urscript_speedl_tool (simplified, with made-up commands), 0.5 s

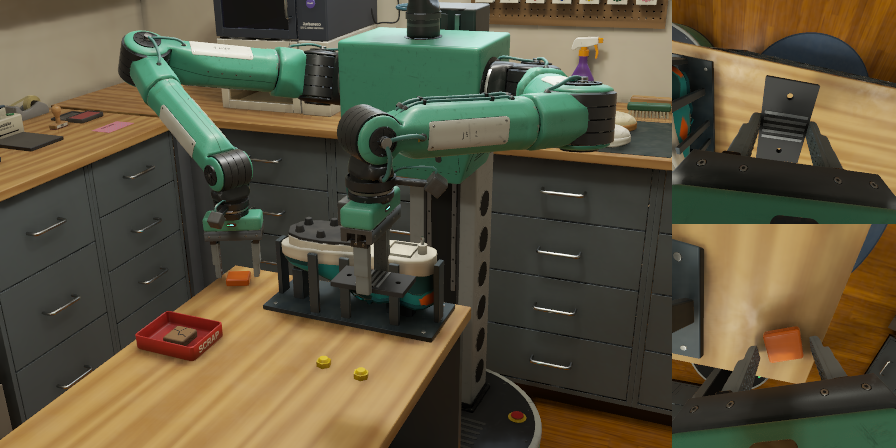R -221 671 1434, 0 100 -1, -100 0 2, 64. L 33 498 1028, 0 100 -1, -41 -1 -91, 57. Base. Camera 1547, -1 37 93, 100 4 0

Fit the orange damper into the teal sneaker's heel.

right: speedl(in_tool([-0.001, -0.002, 0.013, 0.00, 0.00, 0.00]), a=5)
right: rq_move(107)
left: speedl(in_tool([0.000, 0.000, 0.000, 0.00, 0.00, 0.00]), a=5)
left: rq_move(146)
set_base([0.000, 0.000, 0.000])
